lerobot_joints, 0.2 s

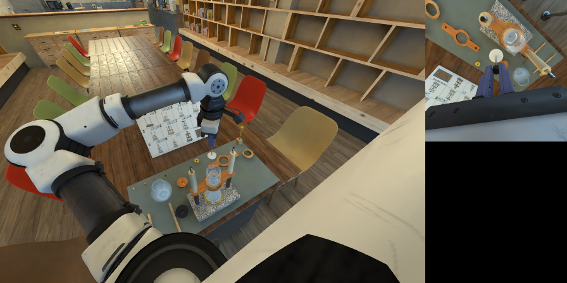R joints -26 103 73 121 70 97 34, 551 -235 1080, 1 0 -100, -74 67 -1, 12. Torso joints 672. Base. Head -32 46. Camera 238 -42 1464, 59 -37 -72, -53 -85 0
{"j1.pos": -25.9, "j2.pos": 103.4, "j3.pos": 72.9, "j4.pos": 120.9, "j5.pos": 70.3, "j6.pos": 97.2, "j7.pos": 33.8, "grip.pos": 11, "t1.pos": 671.9, "forward.pos": 0.0, "left.pos": 0.0, "turn_left.pos": 0.0, "pan.pos": -31.9, "tilt.pos": 46.2}

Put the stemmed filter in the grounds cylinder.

{"j1.pos": -28.7, "j2.pos": 103.4, "j3.pos": 70.3, "j4.pos": 128.5, "j5.pos": 67.4, "j6.pos": 96.6, "j7.pos": 28.6, "grip.pos": 0, "t1.pos": 672.1, "forward.pos": -0.1, "left.pos": 0.0, "turn_left.pos": 0.0, "pan.pos": -31.9, "tilt.pos": 46.2}
